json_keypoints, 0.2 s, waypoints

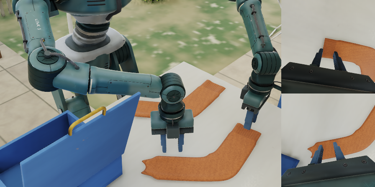R 515 -87 49, 4 5 -100, 63 78 7, 34. L 587 176 46, 2 -5 -100, 26 -96 6, 34. Base. Camera 996 -594 768, -62 50 -61, 63 78 0
{"right": {"points": [510.3, -93.2, 168.5, 498.4, -107.9, 46.9, 532.1, -66.0, 50.5]}, "left": {"points": [585.0, 182.4, 166.1, 594.1, 150.0, 47.8, 580.0, 202.2, 44.8]}, "base": [0.0, 0.0, 0.000]}

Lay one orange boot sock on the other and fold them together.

{"right": {"points": [510.0, -93.3, 168.2, 498.1, -108.0, 46.7, 531.8, -66.1, 50.3]}, "left": {"points": [585.2, 185.8, 162.1, 593.6, 152.7, 43.9, 579.9, 205.1, 40.7]}, "base": [0.2, 0.3, -0.001]}
